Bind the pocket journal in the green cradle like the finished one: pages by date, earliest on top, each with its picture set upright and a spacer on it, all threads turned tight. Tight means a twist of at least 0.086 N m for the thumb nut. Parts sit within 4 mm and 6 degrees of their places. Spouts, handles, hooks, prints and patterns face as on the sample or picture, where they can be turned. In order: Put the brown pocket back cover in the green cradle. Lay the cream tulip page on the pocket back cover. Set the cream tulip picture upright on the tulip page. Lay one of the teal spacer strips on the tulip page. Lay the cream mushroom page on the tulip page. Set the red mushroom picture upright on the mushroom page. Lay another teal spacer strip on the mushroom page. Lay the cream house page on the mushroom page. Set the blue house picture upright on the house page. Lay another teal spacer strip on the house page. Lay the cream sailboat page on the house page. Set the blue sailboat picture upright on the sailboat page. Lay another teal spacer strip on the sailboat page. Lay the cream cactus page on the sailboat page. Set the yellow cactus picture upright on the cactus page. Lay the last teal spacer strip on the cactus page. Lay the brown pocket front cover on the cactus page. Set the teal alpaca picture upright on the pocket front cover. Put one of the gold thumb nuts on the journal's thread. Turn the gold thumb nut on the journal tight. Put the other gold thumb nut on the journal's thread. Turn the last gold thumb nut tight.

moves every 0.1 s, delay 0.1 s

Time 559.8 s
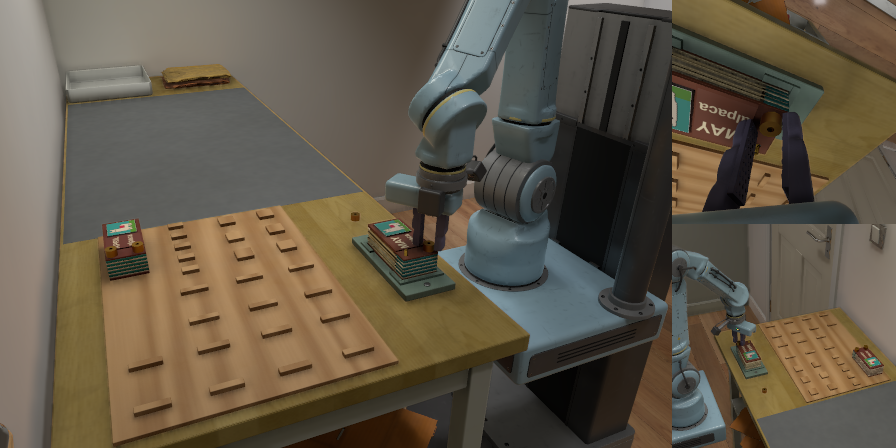C527 R535604433500600500590500457023e575499480

R500500504500452501500
R500500504501452500500
R499500504501452500500
R498500504500452500500
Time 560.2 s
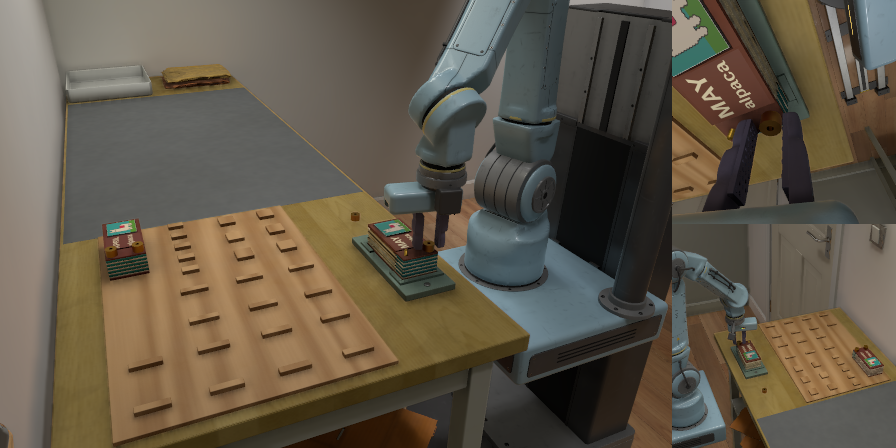C527 R536604435500600500593500537023e576499481

R497500504500451500500
R497500503500451500500
R497500502500451500500
R496500502500452500500
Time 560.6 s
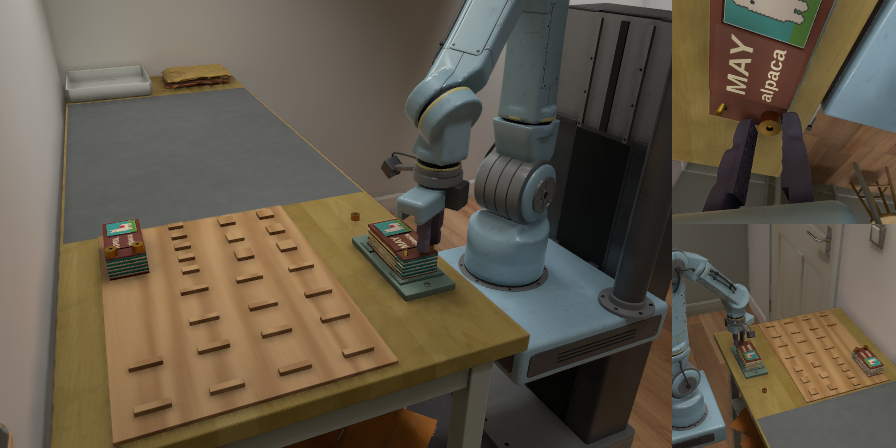C527 R535604436500600500553500585023e576499482

R495500500500452501500
R496500499500452501500
R497500499500461500478
R498500499500480499500
